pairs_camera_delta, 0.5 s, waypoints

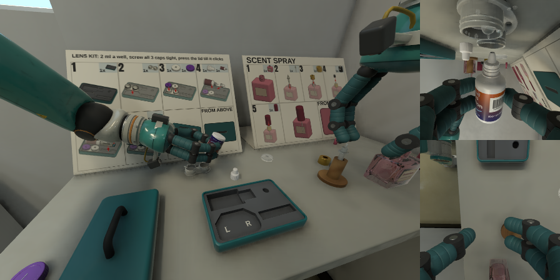R 228 -2 200, 0 90 43, -30 -41 86, 32, tips 0 -25 145, 12 24 147, -12 24 147. L 3 12 320, 96 20 22, -11 -43 89, 26, tips 0 21 145, 12 -21 146, -12 -21 147. Base. Head -14 26. Camera 216, 0 -90 -44

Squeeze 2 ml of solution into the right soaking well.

R: grip=+1 thumb thumb_x=+0 thumb_y=-1 thumb_z=+0 index index_x=+0 index_y=+0 index_z=+0 middle middle_x=+0 middle_y=+0 middle_z=+0 | L: position x=+0 y=+0 z=+0 grip=-14 thumb thumb_x=+0 thumb_y=-12 thumb_z=-5 index index_x=+0 index_y=+10 index_z=-3 middle middle_x=+0 middle_y=+11 middle_z=-3 | head pan=+0.0 tilt=-0.1
